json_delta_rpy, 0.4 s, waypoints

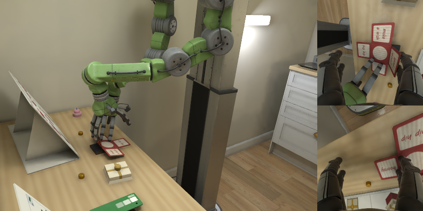R 415 -55 27, 19 -10 -98, 27 96 -5, 126, tips 18 -74 147, 18 74 147, -18 74 146, -18 -74 147. L 422 58 89, -25 -3 -97, 96 11 -25, 126, tips 18 74 146, 18 -74 147, -18 -74 147, -18 75 146. Base. Camera 725 1001 625, -44 -80 -39, -89 46 6

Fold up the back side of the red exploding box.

{"right": {"position": {"x": 0.4, "y": 0.2, "z": -0.7}, "rotation": {"roll": -0.3, "pitch": 0.1, "yaw": 0.0}, "thumb": {"thumb_x": 0.0, "thumb_y": 0.1, "thumb_z": 0.0}, "index": {"index_x": 0.0, "index_y": 0.7, "index_z": -0.2}, "middle": {"middle_x": 0.0, "middle_y": -0.8, "middle_z": 0.4}, "ring": {"ring_x": 0.0, "ring_y": 0.1, "ring_z": 0.0}}, "left": {"position": {"x": -32.1, "y": -3.8, "z": -12.8}, "rotation": {"roll": -0.3, "pitch": 1.9, "yaw": 0.0}, "thumb": {"thumb_x": 0.1, "thumb_y": -0.2, "thumb_z": 0.1}, "ring": {"ring_x": 0.0, "ring_y": -2.2, "ring_z": 1.0}}, "base": {"forward": 0.1, "left": -0.1, "turn_left": 0.0}}
